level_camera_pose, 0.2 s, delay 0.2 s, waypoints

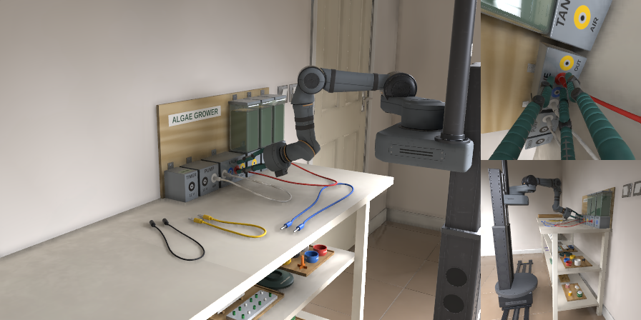R 5 491 1875, -76 37 53, 65 47 60, 29. Base. Camera 1414, 0 24 97, 100 1 0
R501623719424537553565547560029 B500500500

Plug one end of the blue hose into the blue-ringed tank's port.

R502620718424539553565546560029
